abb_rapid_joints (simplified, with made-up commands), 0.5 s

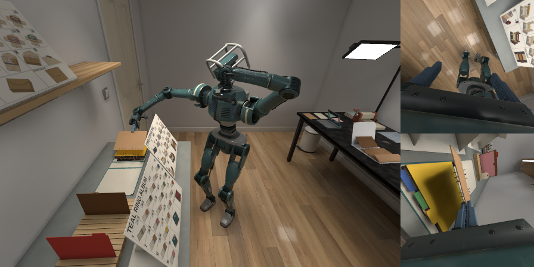R joints 69 79 -99 61 2 59 -21, 500 -509 972, 67 65 -37, 26 26 93, 0. L joints 152 42 -111 112 139 -97 64, 313 163 1270, 0 0 -100, 0 -100 0, 110. Torso joints 442. Base. Camera 1060 660 1649, -65 -57 -50, -67 75 2
T_ROB_R: MoveAbsJ [68.8,79.5,-99.2,61.2,2.3,58.7,-20.7], v10, fine, tool0;
T_ROB_R: g_MoveTo 0.3;
T_ROB_L: MoveAbsJ [151.8,42.3,-110.7,111.7,139.0,-96.7,64.1], v10, fine, tool0;
T_ROB_L: g_MoveTo 110.0;
Set_torso [442.2];
Set_base [0.0,0.0,0.0];

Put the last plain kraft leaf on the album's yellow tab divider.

T_ROB_R: MoveAbsJ [66.8,77.5,-99.1,59.5,4.1,58.5,-22.6], v40, fine, tool0;
T_ROB_R: g_MoveTo 0.0;
